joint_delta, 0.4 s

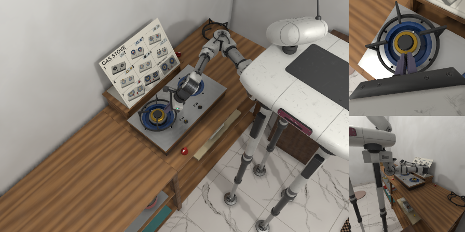R joints 24 89 -87 138 61 -78 -114, 553 326 948, 36 44 -82, 76 -65 0, 6. Torso joints 636. Base. Camera -152 835 2263, 42 -33 -85, -69 -72 -6

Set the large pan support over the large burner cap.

R507494493511474507508494 B500500500
